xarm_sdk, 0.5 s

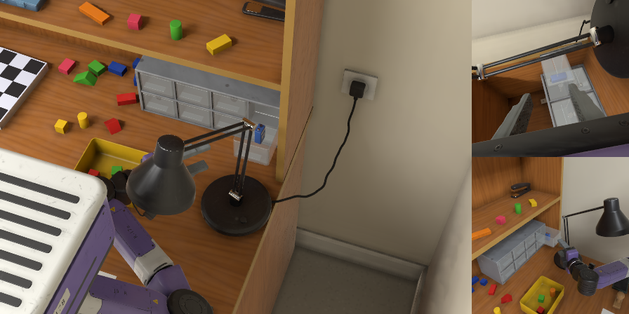R 807 -201 153, 77 -63 -13, -10 8 -99, 60. Camera -154 -639 1605, 55 20 -81, 34 -94 -1
arm.set_servo_cartesian([806.7, -201.4, 152.9, -97.4, -0.1, -129.1])
arm.set_gripper_position(467)

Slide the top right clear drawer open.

arm.set_servo_cartesian([801.0, -190.8, 159.6, -97.0, -0.3, -126.9])
